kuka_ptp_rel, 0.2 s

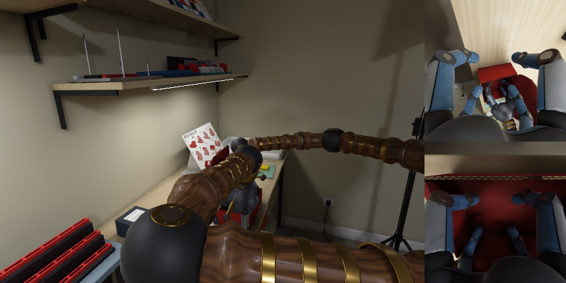R joints 37 85 -90 80 85 -89 -17, 797 -232 830, -1 0 -100, 51 86 0, 99, tips 0 -59 179, 59 0 179, 0 59 179, -59 0 179. L joints 39 99 -92 118 77 -68 -37, 677 24 943, 36 -23 -91, 51 86 -1, 99, tips 0 59 179, 59 0 178, 0 -59 179, -59 0 179. Torso joints 193. Base. Camera 270 630 1439, 60 -75 -29, -79 -61 -4

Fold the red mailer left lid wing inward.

R: PTP_REL {A1 0.56, A2 -0.04, A3 -0.98, A4 1.01, A5 0.08, A6 0.86, A7 0.53}
R: GRIP(99.5)
L: PTP_REL {A1 -1.14, A2 2.12, A3 -0.92, A4 0.26, A5 -2.41, A6 -2.36, A7 2.18}
L: GRIP(99.6)
